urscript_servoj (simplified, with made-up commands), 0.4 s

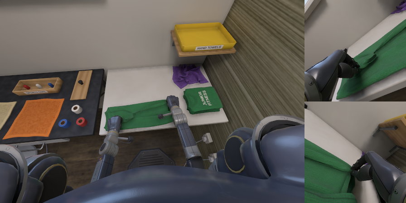R joints 21 -13 -21 86 -12 -10 8, 487 -168 828, 45 0 -89, 89 0 45, 0, tips 15 40 124, 22 51 126, 6 51 126, -13 47 121, -27 49 109. L joints 3 -34 -5 99 -55 -3 53, 374 178 834, 45 0 -89, -89 0 -45, 0, tips 15 -42 125, 23 -53 127, 3 -49 126, -13 -47 122, -28 -49 110. Torso joints 692. Base. Head -6 60. Camera 97 -7 1537, 50 -5 -87, -11 -99 0
right: servoj([0.3602, -0.2253, -0.3679, 1.5014, -0.2098, -0.1756, 0.1318])
right: rq_move(255)
right: set_thumb([0.015, 0.040, 0.124])
right: set_index([0.022, 0.051, 0.126])
right: set_middle([0.006, 0.051, 0.126])
right: set_ring([-0.013, 0.047, 0.121])
right: set_little([-0.027, 0.049, 0.109])
left: servoj([0.0551, -0.5864, -0.0848, 1.7261, -0.9581, -0.0461, 0.9260])
left: rq_move(255)
left: set_thumb([0.015, -0.042, 0.125])
left: set_index([0.023, -0.053, 0.127])
left: set_middle([0.003, -0.049, 0.126])
left: set_ring([-0.013, -0.047, 0.122])
left: set_little([-0.028, -0.049, 0.110])
set_torso([0.692])
set_base([0.000, 0.000, 0.0000])
set_head([-0.1060, 1.0477])

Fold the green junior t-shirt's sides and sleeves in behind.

right: servoj([0.3529, -0.2177, -0.3655, 1.5004, -0.2019, -0.2002, 0.1302])
right: set_thumb([0.021, 0.083, 0.097])
right: set_index([0.017, 0.023, 0.111])
right: set_middle([0.005, 0.037, 0.118])
right: set_ring([-0.013, 0.046, 0.121])
left: servoj([0.0066, -0.5809, -0.0682, 1.7250, -0.9401, -0.0767, 0.9329])
left: rq_move(253)
left: set_thumb([0.022, -0.086, 0.096])
left: set_index([0.018, -0.024, 0.111])
left: set_middle([0.005, -0.034, 0.117])
left: set_ring([-0.013, -0.048, 0.122])
set_base([0.000, 0.000, 0.0002])
